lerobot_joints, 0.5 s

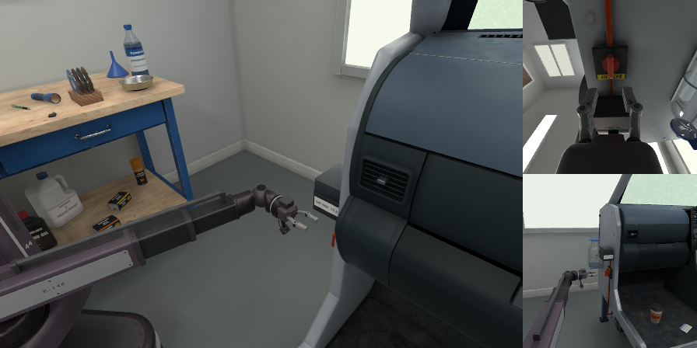R joints -34 127 121 -90 -75 -90, 798 286 691, 76 -65 0, 65 76 -1, 36. Torso joints 190. Camera 759 -345 1270, -12 83 -54, 99 10 -5
{"j1.pos": -34.5, "j2.pos": 127.1, "j3.pos": 120.6, "j4.pos": -90.1, "j5.pos": -74.9, "j6.pos": -90.3, "grip.pos": 51, "t1.pos": 190.4}

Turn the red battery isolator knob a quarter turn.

{"j1.pos": -34.0, "j2.pos": 127.6, "j3.pos": 121.1, "j4.pos": -90.1, "j5.pos": -74.1, "j6.pos": -90.3, "grip.pos": 51, "t1.pos": 185.5}
